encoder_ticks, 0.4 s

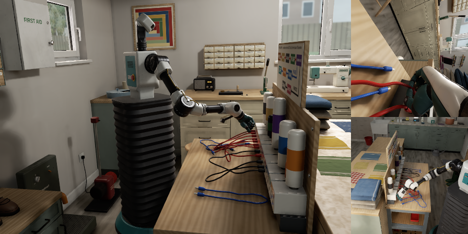R joints -6 46 91 37 -39 -45, 445 -536 69, 28 -55 -79, 81 57 -11, 0, tips 19 38 103, 20 53 104, 7 44 66, -10 42 59, -21 40 53. Torso joints 425. Base. Camera -931 -1747 593, 54 81 -22, 83 -56 -4
1980,2569,3079,2464,1602,1541,0,19,38,103,20,53,104,7,44,66,-10,42,59,-21,40,53,425,0,0,2048

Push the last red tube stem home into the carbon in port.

2006,2573,3062,2477,1594,1520,0,21,58,93,23,37,96,7,44,65,-10,42,58,-21,41,52,425,0,0,2048
